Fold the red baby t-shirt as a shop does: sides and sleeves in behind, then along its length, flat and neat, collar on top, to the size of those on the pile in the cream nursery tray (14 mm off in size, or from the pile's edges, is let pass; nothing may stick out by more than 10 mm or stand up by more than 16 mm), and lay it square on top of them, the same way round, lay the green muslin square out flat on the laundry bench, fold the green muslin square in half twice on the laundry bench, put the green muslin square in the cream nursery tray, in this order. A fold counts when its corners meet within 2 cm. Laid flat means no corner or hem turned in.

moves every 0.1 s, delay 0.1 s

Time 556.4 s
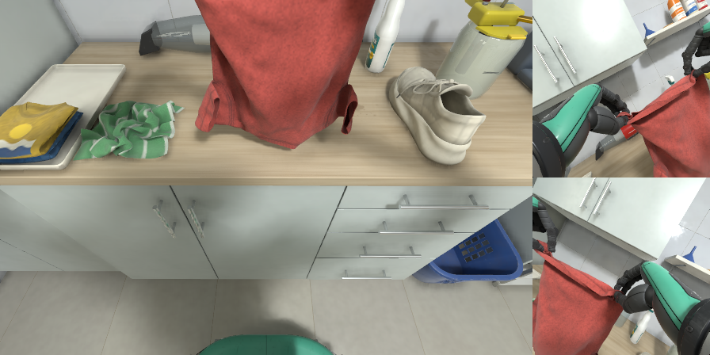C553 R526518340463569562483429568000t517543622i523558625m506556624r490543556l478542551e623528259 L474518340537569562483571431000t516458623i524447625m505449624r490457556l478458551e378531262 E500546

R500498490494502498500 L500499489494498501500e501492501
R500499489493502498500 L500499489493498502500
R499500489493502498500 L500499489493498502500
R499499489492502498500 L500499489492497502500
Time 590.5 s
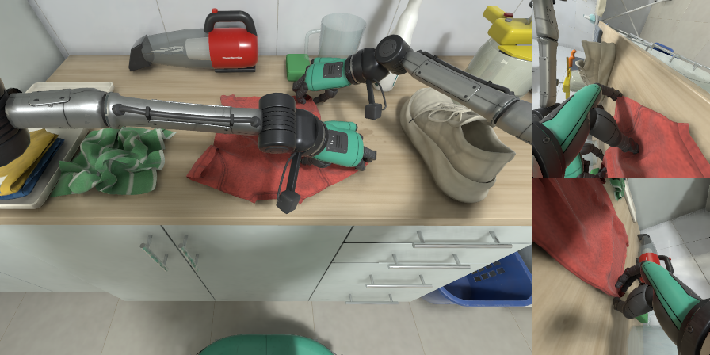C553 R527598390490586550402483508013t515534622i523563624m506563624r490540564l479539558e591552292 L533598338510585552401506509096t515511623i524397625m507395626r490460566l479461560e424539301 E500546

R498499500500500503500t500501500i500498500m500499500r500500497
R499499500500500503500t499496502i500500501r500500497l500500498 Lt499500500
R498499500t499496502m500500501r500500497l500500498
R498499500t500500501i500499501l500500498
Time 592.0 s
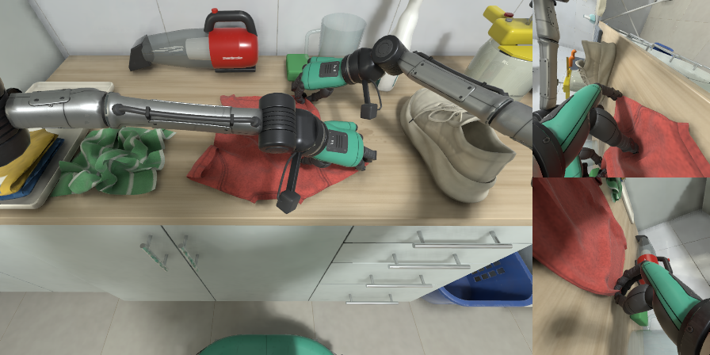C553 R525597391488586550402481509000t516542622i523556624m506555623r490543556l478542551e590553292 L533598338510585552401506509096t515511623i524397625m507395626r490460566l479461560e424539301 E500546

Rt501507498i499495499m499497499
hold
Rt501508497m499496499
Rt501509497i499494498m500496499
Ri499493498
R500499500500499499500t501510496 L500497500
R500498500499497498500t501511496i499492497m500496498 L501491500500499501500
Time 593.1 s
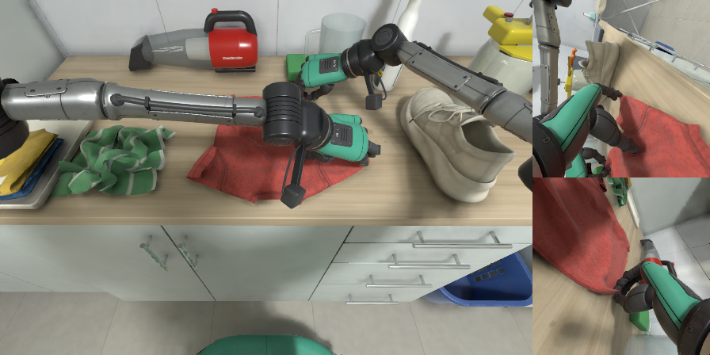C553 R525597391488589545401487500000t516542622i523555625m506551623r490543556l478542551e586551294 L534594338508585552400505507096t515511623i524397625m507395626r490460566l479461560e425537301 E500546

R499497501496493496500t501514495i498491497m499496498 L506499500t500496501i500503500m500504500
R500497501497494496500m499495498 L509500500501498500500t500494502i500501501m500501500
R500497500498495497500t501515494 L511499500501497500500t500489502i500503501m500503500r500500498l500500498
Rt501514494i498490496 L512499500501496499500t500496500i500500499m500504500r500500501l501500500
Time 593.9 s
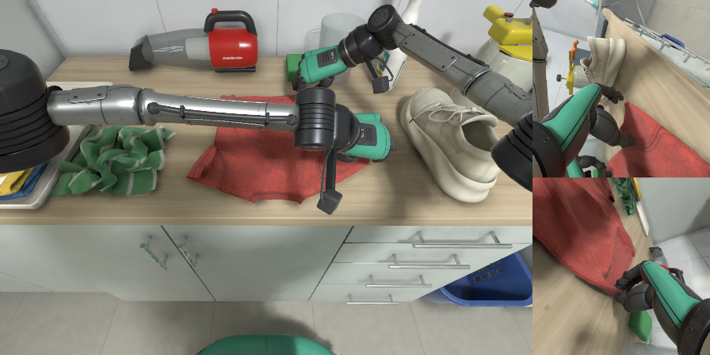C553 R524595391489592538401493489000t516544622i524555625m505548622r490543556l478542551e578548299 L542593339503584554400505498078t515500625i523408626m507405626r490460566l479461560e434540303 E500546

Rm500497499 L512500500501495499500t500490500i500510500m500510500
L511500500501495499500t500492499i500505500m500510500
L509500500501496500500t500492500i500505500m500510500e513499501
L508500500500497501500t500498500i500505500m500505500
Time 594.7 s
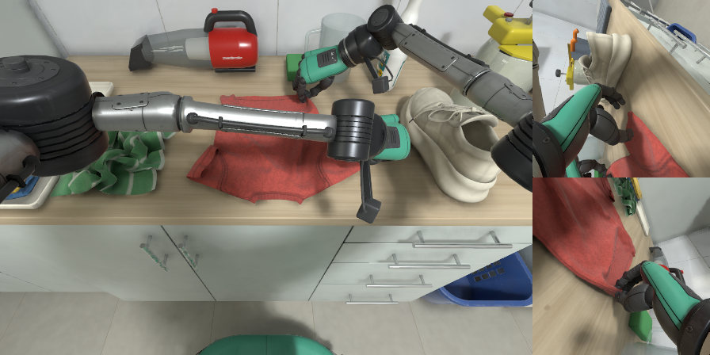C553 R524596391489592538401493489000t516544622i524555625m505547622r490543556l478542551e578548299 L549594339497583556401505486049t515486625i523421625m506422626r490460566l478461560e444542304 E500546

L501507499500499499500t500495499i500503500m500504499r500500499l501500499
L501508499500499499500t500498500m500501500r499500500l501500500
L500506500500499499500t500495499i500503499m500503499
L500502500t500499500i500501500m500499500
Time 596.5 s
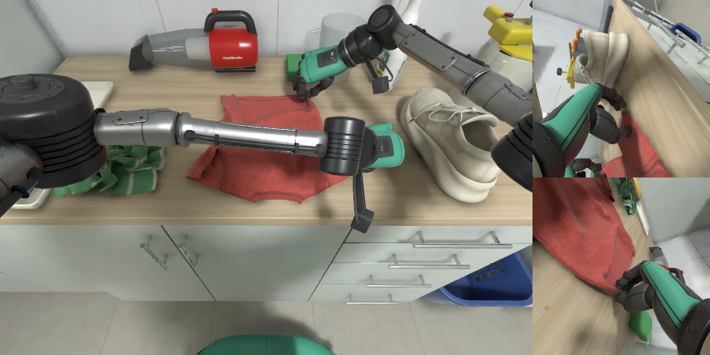C553 R524596391489592538401493489000t516544622i524555625m505547622r490543556l478542551e578548299 L549598338500582557401509486037t515479624i523428625m506426625r490460566l478461560e442546303 E500546

L496499500500500498500t500497500i500505500m500504500
L496500500t500497500i500505500m500504500
L497500499500500498500t500497500i500504500m500504500
L497500499501500497500t500497500i500505500m500504500
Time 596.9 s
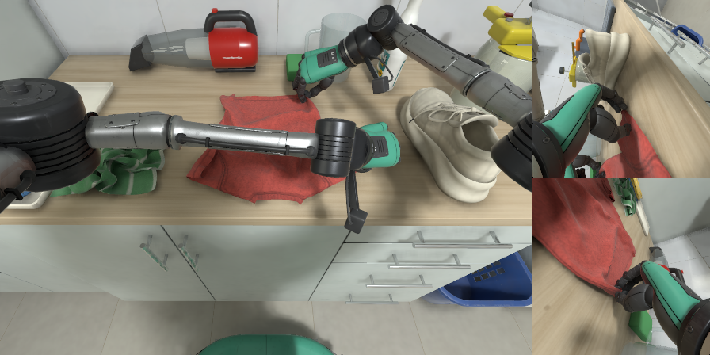C553 R524596391489592538401493489000t516544622i524555625m505547622r490543556l478542551e578548299 L547598338502582557402512486027t515475624i523434626m506432625r490460566l479461560e439547302 E500546

L497500500501500497500t500497500m500504500
L497500499500500497500t500494500i500505500m500504500
L497500499500500497500t501497500m500504500
L496500500501500496500t501497500i500505499m500505500
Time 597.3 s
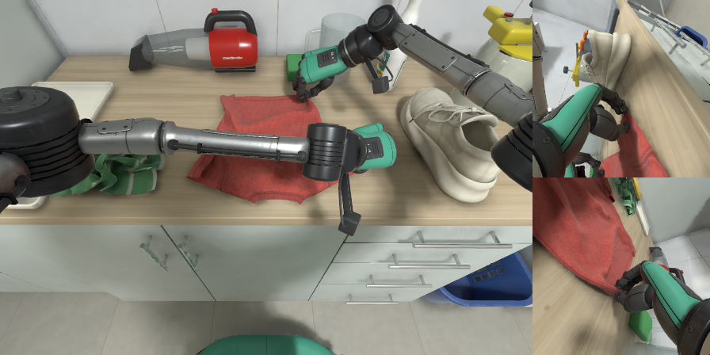C553 R524596391489592538401493489000t516544622i524555625m505547622r490543556l478542551e578548299 L546598338506582557402516486018t514471624i524440626m506436625r490460566l479461560e436549302 E500546

L496500499501500495500t501497500m500505500
L496500499501500495500i500502500m500505500
L498500500500500496500t500497500
Lt500497500m500502500
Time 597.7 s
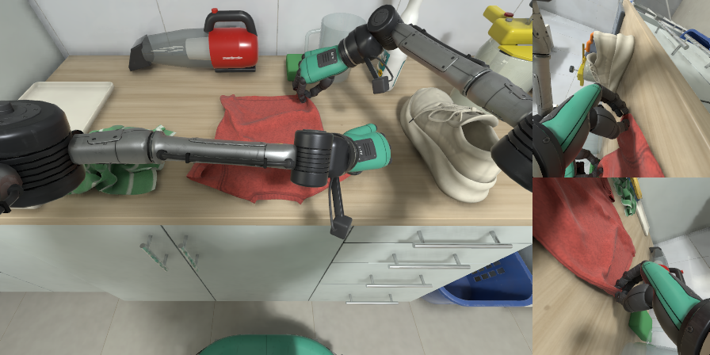C553 R524596391489592538401493489000t516544622i524555625m505547622r490543556l478542551e578548299 L545598338511580558404523486008t515466624i524444625m506442625r490460566l479461560e432552300 E500546

L500500500
Li500502499m500502499
Lt501491497i499506498m500505498r500500498l500500498
Lt502484494i498510497m499508496r500500497l501500497
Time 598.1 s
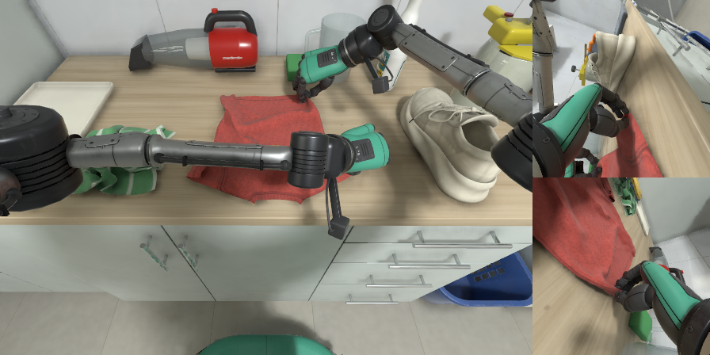C553 R524596391489592538401493489000t516544622i524555625m505547622r490543556l478542551e578548299 L545598338512581558404525486003t515463624i524445625m506445625r490460566l479461560e432553300 E500546

Lt502484494i498509497m499508497
Lr500500497l501499497
Lt502485494m500506497r500500497
Li498509497m500506497l500500498
Lr500499497l500500498
Lm499507497l500500498
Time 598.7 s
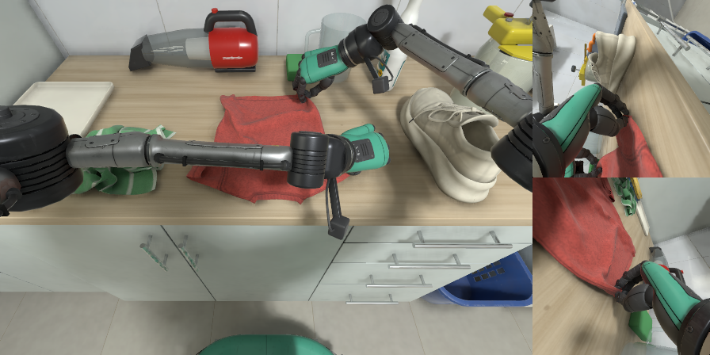C553 R524596391489592538401493489000t516544622i524555625m505547622r490543556l478542551e578548299 L545598338512581558404525486000t515460623i523448625m506448624r490460561l479460555e432553300 E500546

Lt502484494r500499497l500499498
Lr500499497l500499498
Li498509496
Lm500507496r500499498l500499498
Lr500499499
Lr500498499
hold
L500499500
R499499499 L500496500500500501500
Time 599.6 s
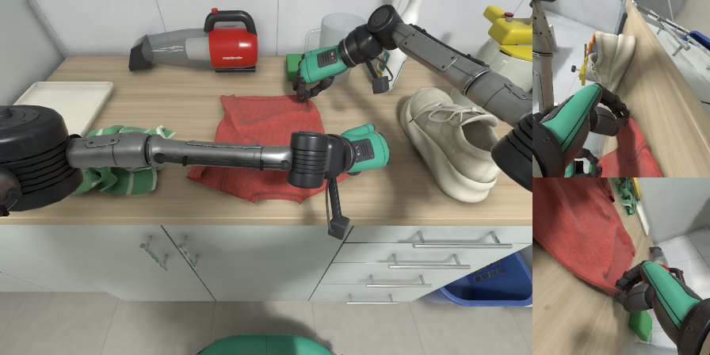C553 R524596391489592538401493489000t516544622i524555625m505547622r490543556l478542551e578548299 L545598338512581558404525486000t515460623i523448625m505449624r490457556l478458551e432553300 E500546

L499492500500501502500
R500499500500500499500 L499490500499501502500
R500498500501501499500 L497490500499500502500
R499497499501501499500 L496489500499501502500
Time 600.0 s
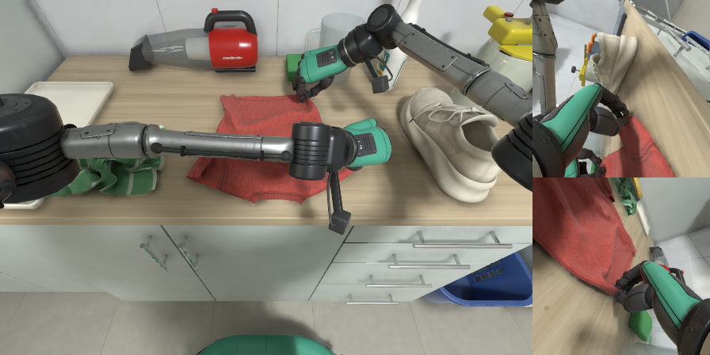C553 R524595391490592539401494489000t516544622i524555625m505547622r490543556l478542551e578547299 L544595338511581557403522487000t515460623i523448625m505449624r490457556l478458551e432550301 E500546

R499498499 L495489500498501502500e497483503
R498497500501500499500 L494488500498501503500
R497497500501501499500 L493489500498501503500
R498497499501501498500 L492489501498501502500
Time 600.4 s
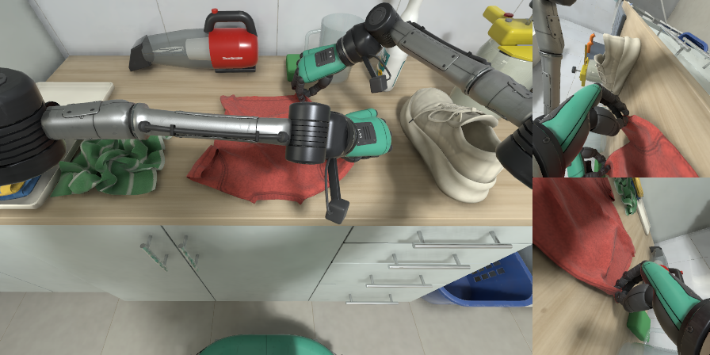C553 R524594390492591540401495490000t516544622i524555625m505547622r490543556l478542551e579547299 L542590338509583555402518488000t515460623i523448625m505449624r490457556l478458551e431544302 E500546

R498497499501501497500 L489489501498502501500
R496496499501501496500 L485488500498504500500
R495496499501501495500 L482488499497505499500
R494496500502501495500e500491501 L477489500496505498500
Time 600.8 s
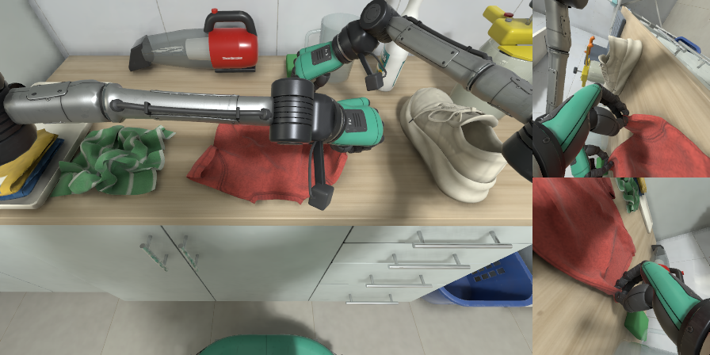C553 R523593390497591541400500492000t516544622i524555625m505547622r490543556l478542551e579546299 L536585338510585552402517491000t515460623i523448625m505449624r490457556l478458551e425538301 E500546

R494496500502501495500 L475491499496505498500
R494497499502501495500 L474493499496506498500
R493498499502501495500 L475495499496506498500
R494499500502501494500 L476499500497505497500
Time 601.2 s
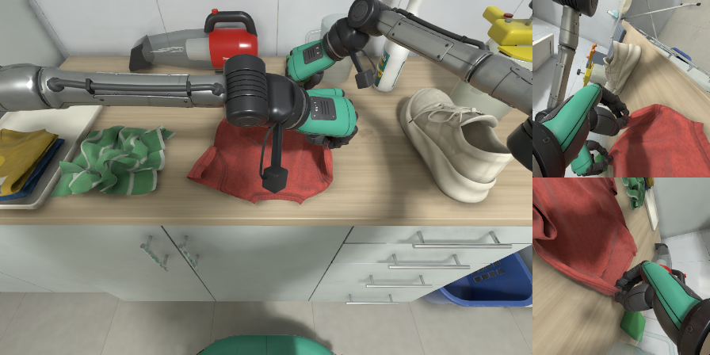C553 R520592390505590544401508494000t516544622i524555625m505547622r490543556l478542551e579543299 L526582338517587547402520499000t515460623i523448625m505449624r490457556l478458551e414533298 E500546

R494499500502501493500 L477502500497505496500
R494500500502501494500 L478505500496505496500
R494501499502500494500 L479506500496505496500
R494501499501500494500 L480507500497505496500
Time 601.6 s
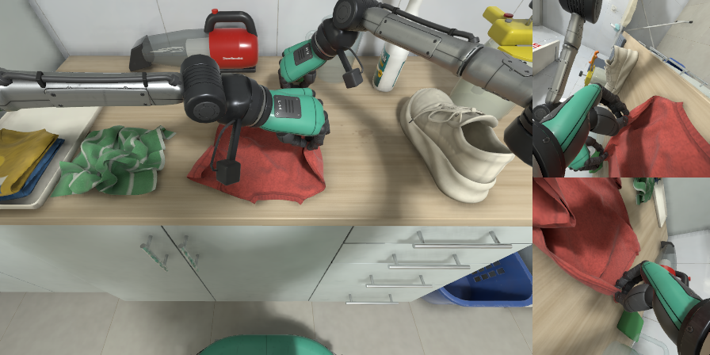C553 R518592390514588546402518496000t516544622i524555625m505547622r490543556l478542551e577541300 L516583337526588541404526505000t515460623i523448625m505449624r490457556l478458551e404531292 E500546

R495500500501501494500 L482508500497505496500
R496501500502501494500 L484508500497504497500
R495502499501500495500 L486508500498504497500
R496502499501500496500 L488508500498504498500
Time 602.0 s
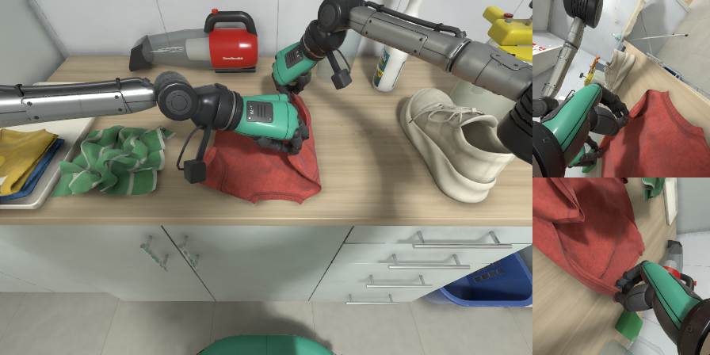C553 R516593390522585548404527497000t516544622i524555625m505547622r490543556l478542551e574539301 L509586337533588535406532510000t515460623i523448625m505449624r490457556l478458551e398536287 E500546

R497502500501500496500 L489508500498503498500e494511493
R496502500501500496500 L490508499498502498500
R496502499500501496500 L491508499498502498500
R497502499500501497500 L492508499498503498500
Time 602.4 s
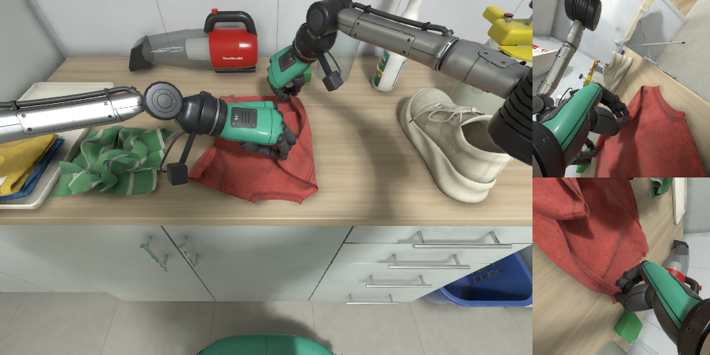C553 R515594390527583549406533497000t516544622i524555625m505547622r490543556l478542551e572538302 L504590337538587531407535513000t515460623i523448625m505449624r490457556l478458551e394542284 E500546

R498502500501500497500 L493507500
R498502500501500497500 L495507500499502499500
L496506500499502499500
R499501500500500499500
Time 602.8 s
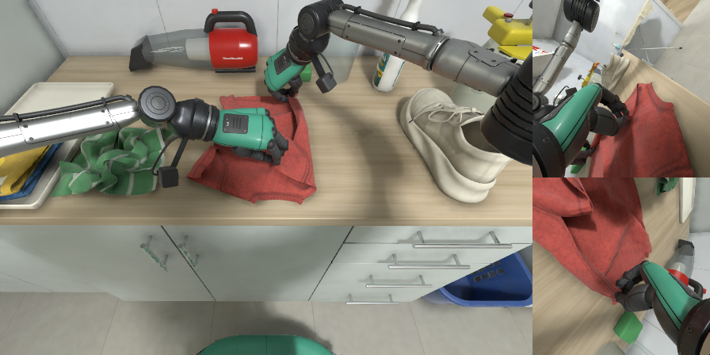C553 R514595390531581549407537498000t516544622i524555625m505547622r490543556l478542551e569538303 L501593337541587528409538516000t515460623i523448625m505449624r490457556l478458551e393547282 E500546

R500500500
hold
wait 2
R499500500 L499500498
R499500501 L498501497
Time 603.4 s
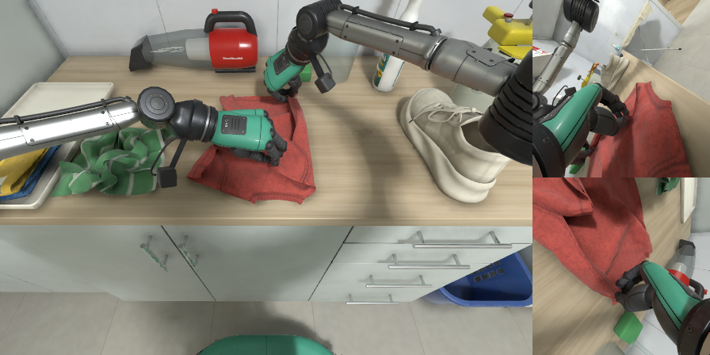C553 R514595390532581549407537498000t516544622i524555625m505547622r490543556l478542551e569538303 L501594337541587528409538516000t515460623i523448625m505449624r490457556l478458551e393547281 E500546

R498500501 L497501496
R497501502 L497500495
R497501502 L497500495
R498500502 L497501495
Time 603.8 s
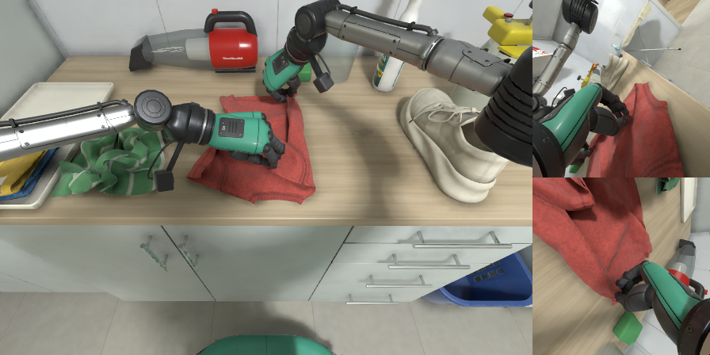C553 R513595391532581549407537498000t516544622i524555625m505547622r490543556l478542551e567538303 L500594335541587528409538516000t515460623i523448625m505449624r490457556l478458551e392547280 E500546

R498500502 L498501496
L498501496
R499500501
hold
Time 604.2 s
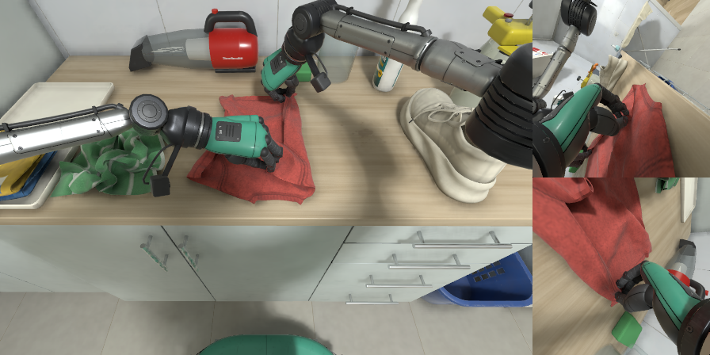C553 R512595392532581549407537498000t516544622i524555625m505547622r490543556l478542551e566538303 L499595333541587528409538516000t515460623i523448625m505449624r490457556l478458551e391547278 E500546

hold
hold
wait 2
R499499499500501505500t501512495i497490496m500499499r500500501l500500501 L499500499500501502500t502485495i499509497m500506497r500500501l500500501
R499499499500501510500t500504499i498495498m501503501r500499502l501498504 L499500499501501505500t501493498i500503498m500501499r500501502l501502502
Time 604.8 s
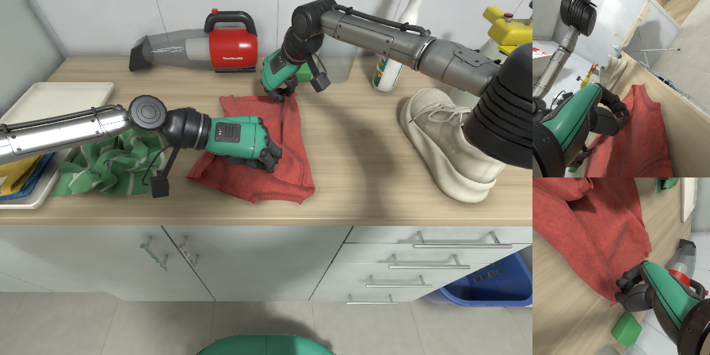C553 R512595392531581549407537498000t516544622i524555625m505547622r490543556l478542551e565538303 L499595333541587528409537516000t515460623i523448625m505449624r490457556l478458551e391547278 E500546

R499500499500501511500t499496501i499500499m501508502r500499505l501498506 L498500499502501508500t500501501i500498500m501496501r500502505l501502505
R498500499500501511500t499492502i500503500m501510503r500498505l501498507 L498499499502501509500t500504501i500495500m501494501r500503508l501502507
R498500499500501511500t499490502i500503500m500510503r500499504 L497499499502500510500t500506501i500494500m501493501e503483507
R497500499500500511500t500490502i500503500m500508502l500499503 L496500499502500511500i500496500r500501505l500500504
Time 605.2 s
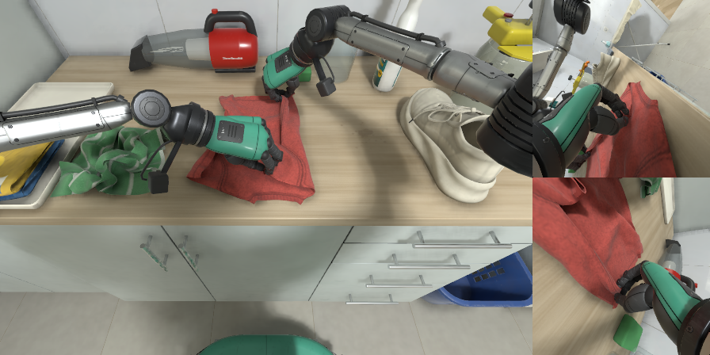C553 R510595392518585549402521500001t515539623i524557625m506555624r490542561l479540557e570541302 L497595333531591529405526518002t515461624i524444625m506444625r490460562l479461557e391543280 E500546

R498500500500500511500t500495501i500503500r500500502e508506497 L496500499502500512500t500504500i500496500m500497500
R497500500500500512500t500498500m500502500r500500502 L497499499502500513500m500498500
R497500500500500513500t500498500i500503500m500502500r500500502 L497499499503500515500t500504500i500496500m500497500
R496500499500500513500t500499500r500500502 L496499499503500516500t500503500i500498500e511480511
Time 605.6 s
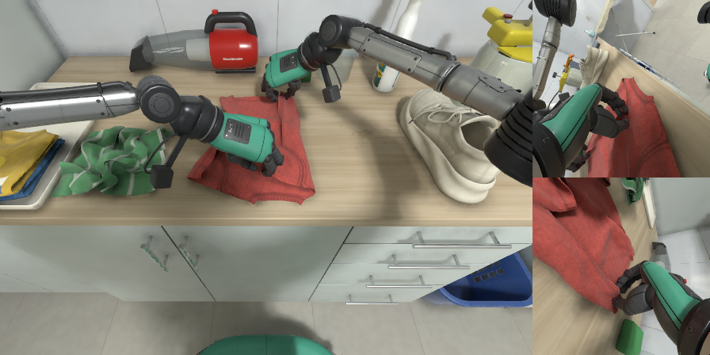C552 R508596392503587548400503500013t515533625i524560625m506561626r490541564l478539559e574545301 L495595333513594532402507519011t515466624i524440625m507440625r490460566l478461559e394536284 E500546

R496500500500500513500t500496500i500505500m500504500 L495498500503500516500t500506500i500495500m500495500e512480511
R496499500500500512500r500499501 L495498500503500514500
R497496500500500507500r500499501 L497495500502500509500t500503500
R498491500 L499491500
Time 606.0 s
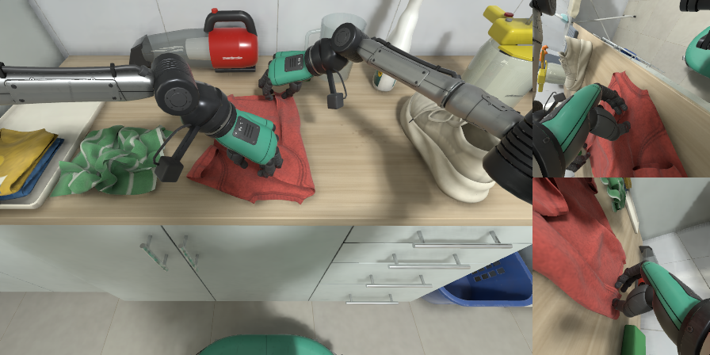C553 R506595391487587548401485500020t515529625i524565625m506565626r490541565l478539559e577550298 L492594332493593536403485518022t515472624i524435625m507435625r490460566l478461559e398528288 E500546

R499489499 L499489499
R500489499 L499489499
R500488500 L500488500
R500488500 L501488500
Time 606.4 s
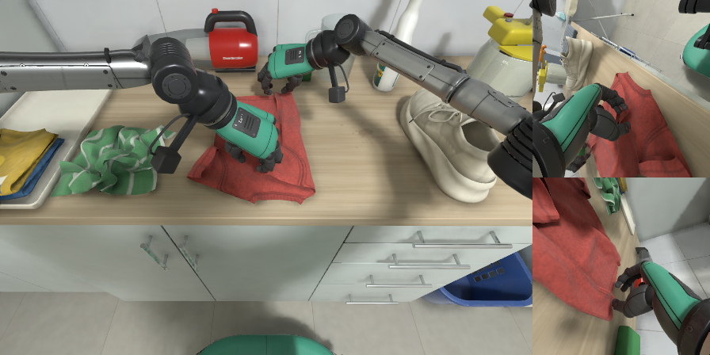C553 R506591391486586549401485500021t515529625i524565625m506565626r490540566l478539559e578549298 L492590333492593537403484518023t515472624i524434625m507435625r490460566l478461559e399526288 E500546

R500489500 L500489500500500499500
R501489499500500499500 L498490501m500499500
R505489495500501498500 L492490504501499497500
R511489492500501497500e515488496 L486490508501497495500
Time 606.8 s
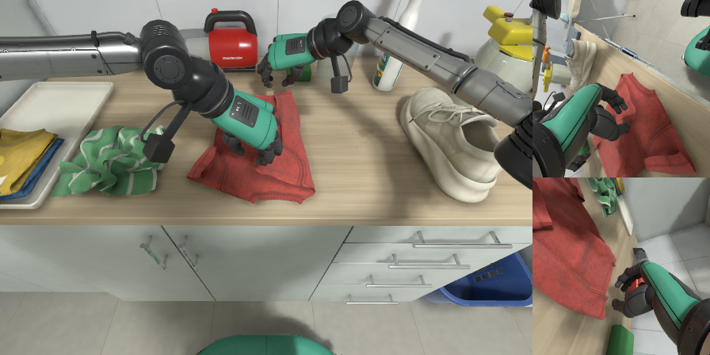C553 R506586391487586549401486500021t515529625i524565625m506565626r490540566l478539559e578547299 L491585333493593537403485518023t515472624i524434625m507434625r490460566l478461559e398525287 E500546

R517489487500501496500e522488493 L478491513501497495500
R522489482500502495500e527490490 L471491518502497495500t500501500i500499500
R526492478499502495500e531492485 L465491522502497494500
R529490476499501496500e532490483 L461491525502497494500m500499500
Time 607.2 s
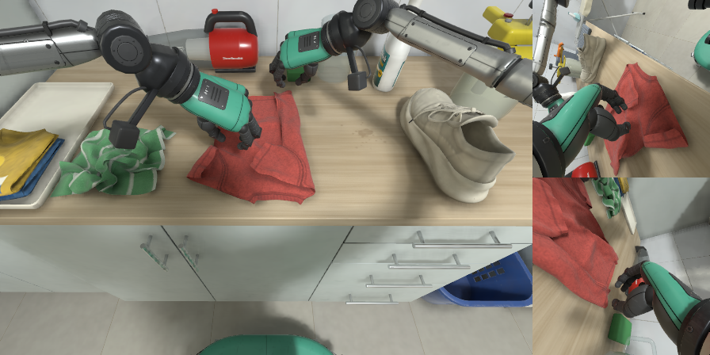C553 R515582385494587549400492503021t515529625i524565625m506565626r490540566l478539559e588543296 L481581340499592539401493513024t515473624i524434625m507434625r490460566l478461559e391527281 E500546

R529491474499501496500 L459493526501497495500
R528492473499502496500t500499500 L460494527501496495500e490505487
R524493474499502496500 L464495527502496495500e493503490
R520495475499501496500 L468497525502497495500t500501500i500499500e496504494
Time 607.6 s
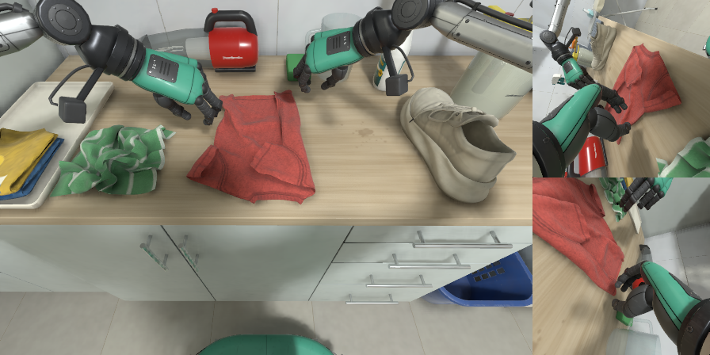C553 R527578373501587549400498505022t515528625i524565625m506565626r490540566l478539559e602539287 L464578351505591541400501508025t515473624i524433625m507433625r490460566l478461559e384529273 E500546

R513497478500501497500 L476498523502497495500
R507499480500501498500 L483500520502497496500
R502500480500501500500 L488501520502498497500
R500500478501501502500 L492502521502498498500m500499500
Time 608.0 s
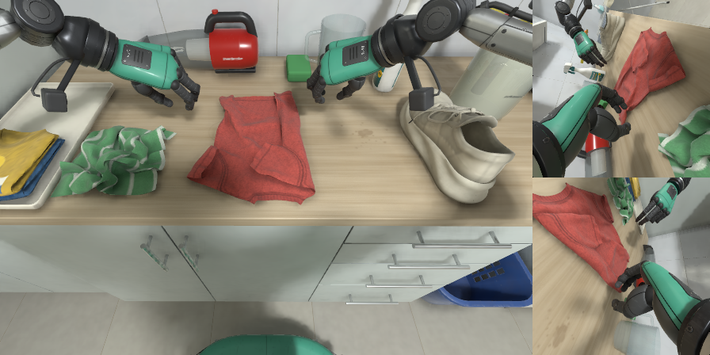C552 R533577364505587549400502507022t515528625i524565625m506565626r490540566l478539559e610537280 L454578361509589544400508504026t515474624i524432625m507433625r490460566l478461559e383532272 E500546

R499500477501501503500 L495503521502498498500
R497499476501501503500t500501500i500499500 L496503520
R495499476500501503500 L498504520501499499500
R494500477500501503500 L499505520501498498500
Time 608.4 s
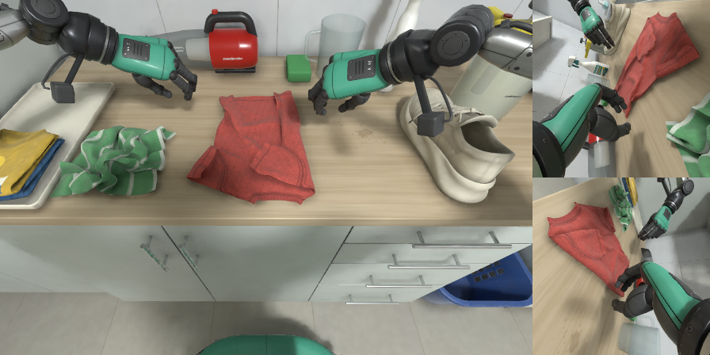C552 R531577354502586551400498509022t515528625i524565625m506565626r490540566l478539559e615537273 L451579370511588546401511502027t515474624i524432625m507432625r490460566l478461559e386534276 E500546

R494500478501500502500 L500505519502498498500e509502511
R494500479501500502500 L502506517t500501500i500499500
R494500482500501502500 L503505515502499499500
R494500485500501502500 L503504513
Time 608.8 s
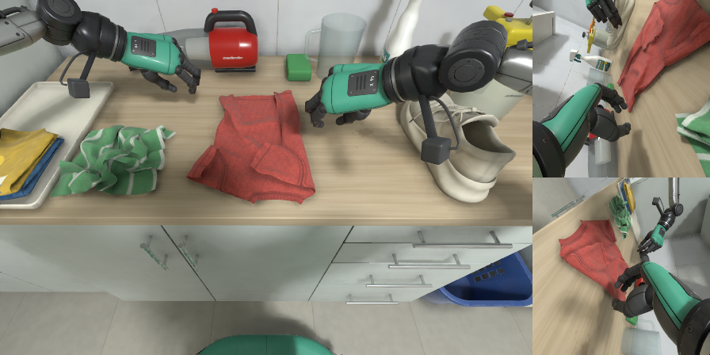C553 R529577344500586552401494510021t515529625i524565625m506565626r490540566l478539559e618537267 L452581378512587547401513501027t514474624i524432625m507432625r490460566l478461559e391535281 E500546

R496500491 L502503507
R499499497 L501500502
R500499499
hold
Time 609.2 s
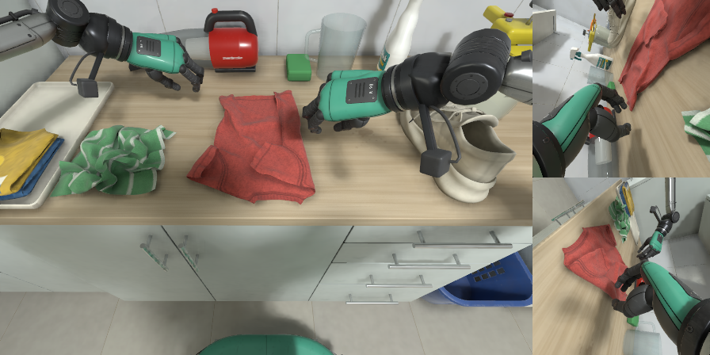C553 R527577341499586552401493510021t515529625i524565625m506565626r490540566l478539559e619537266 L453582381512587548401514500028t514475624i524431625m507432625r490460566l478461559e393536284 E500546

R499500500m500499500 L500500500
R494500499 L504501501500499499500
R488500498501499501500t500501500e497498506 L508501503m499499500
R484501497501499502500i500499500 L510501504
R482501497501500502500i499500500m500499500 L510502505500499500500
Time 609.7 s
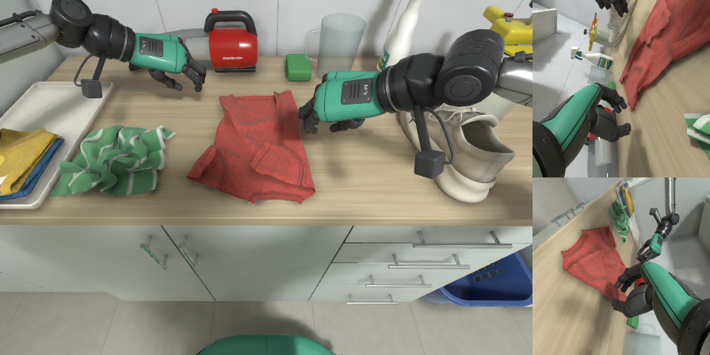C553 R525577341498585552401492510020t515529625i524565625m506564626r490540566l478539559e618537267 L454582382513587548401515499028t514475624i524431625m507432625r490460566l478461559e394537284 E500546

R479502496500500502500t501505499i499498500m500497499 L512503505
R477503496500500502500t500502500i500498500m500498500 L512503505500499500500t501501500i500499500
R476504496501499503500t500505499m500498499 L512504505
R475504495501499503500t499500500i500498500m500499500 L512504505501499500500
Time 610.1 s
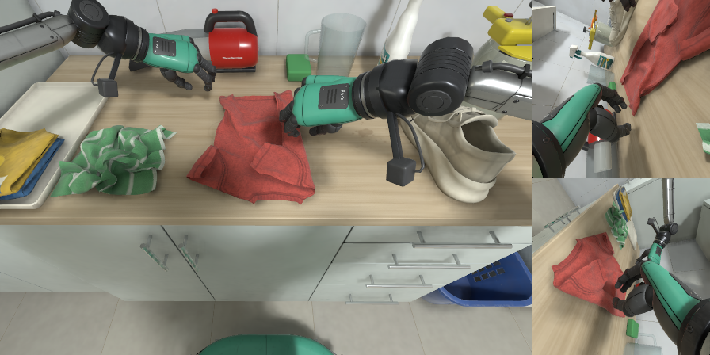C553 R516578339496585553401489510015t515532624i523563625m506562625r490540566l478539559e615539272 L459584384512587548401515498029t515475624i524431625m506431625r490460566l478461559e397537287 E500546

R474505495501500503500t500503499i500498499m500498499 L513504505500498499500t500501500
R473506496501500503500t500498500i500499500m500500501 L512505505
R471507496501499502500 L511506505e508499505
R469509495501499502500i500502501 L510506504501499500500t500501500i500499500m500499500
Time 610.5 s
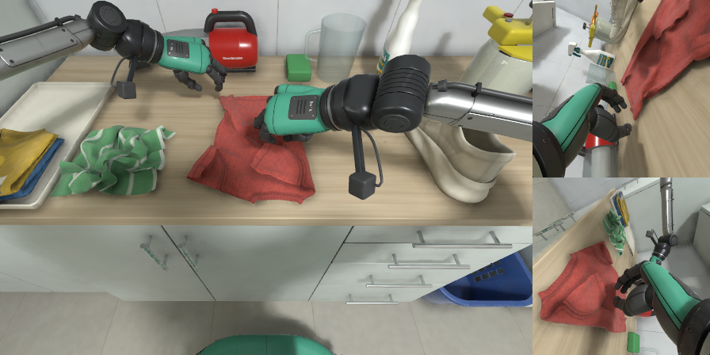C553 R504580338492584554402485509011t515534624i524561625m506561625r490540566l478539559e610543279 L464586387512587548401515496030t515476624i524431625m506431625r490460566l478461559e401538290 E500546

R469512495t500503500i500499500m500498499 L509506503501498500500
R469514495500500501500t500500501i500499500m500499500e478513516 L508506502
R472514496500500502500t500503499i500497499m500498499e479512513 L506506501500499499500
R476513497t500499500i500499500m501500500 L505507500500499499500
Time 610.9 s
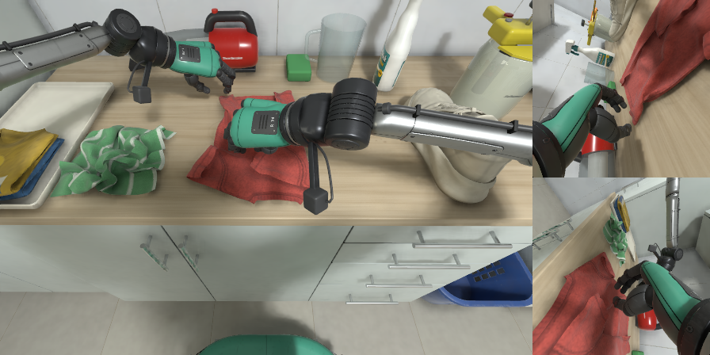C553 R490586336490584554402483508012t515534624i524561625m506560625r490540566l478539559e600548286 L468589388511586549401516494032t515477624i524430625m506430625r490460566l478461559e404539292 E500546

R483512498501499501500i500501500m500501500 L504507500
R489510498 L503506500
R494508499i500501500 L503507500
R496507500 L503507499
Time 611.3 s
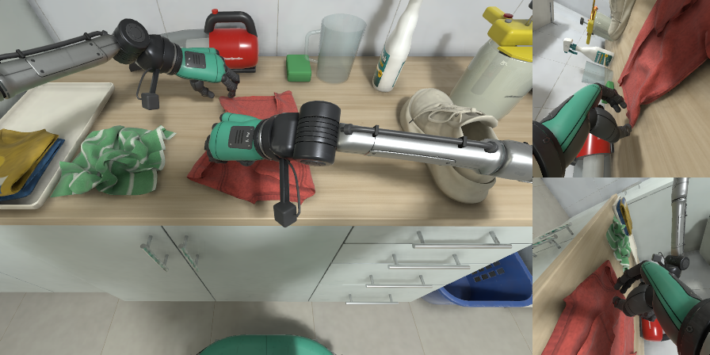C553 R482591335488583554402481507012t515533624i524561625m506561625r490540566l478539559e594553289 L470592388511586549402516494032t515477624i524430625m506430625r490460566l478461559e405540292 E500546

R497506500 L502507499
R498505499500500501500 L502507500
R500506499500500502500 L501507500
R501506500500500503500 L501506500
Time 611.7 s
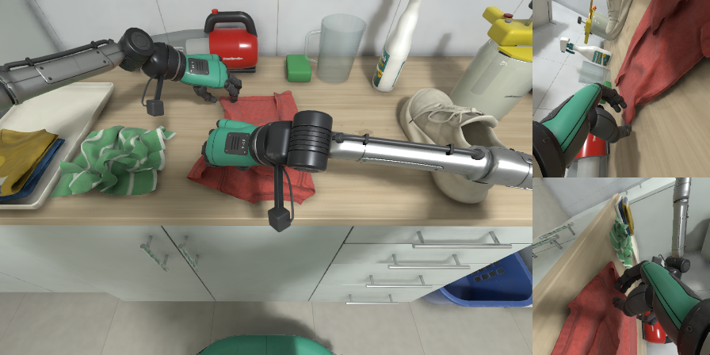C552 R481594335488583554402481507013t515533624i524561625m506561625r490540566l478539559e593555289 L471595388511586549402516494032t515477624i524430625m506430625r490460566l478461559e406542292 E500546

R501506500500500503500 L501505500
R500506500500500503500 L501504499
R500504500 L500502499
Rt500496500i500503500m500503500
